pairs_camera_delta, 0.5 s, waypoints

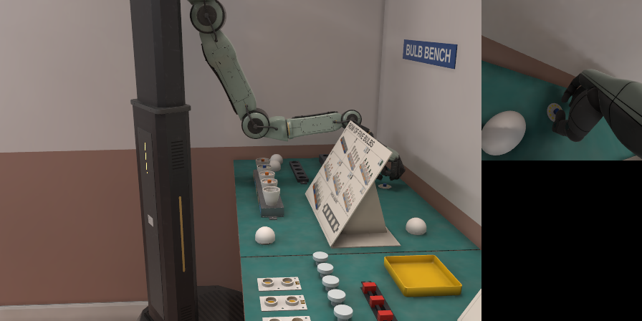R 532 75 1769, 7 96 26, 93 4 -37, 10, tips 22 35 129, 24 77 130, 8 53 89, -13 49 80. Base. Camera 593, -2 -96 -28

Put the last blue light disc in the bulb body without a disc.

position x=+0 y=+24 z=+6 rotation rx=+0.0 ry=+0.1 rz=-0.1 grip=-1 thumb thumb_x=+0 thumb_y=+0 thumb_z=+0 middle middle_x=+0 middle_y=+0 middle_z=+0 ring ring_x=+0 ring_y=+0 ring_z=+0 | base forward=+0 left=+0 turn_left=+0.0
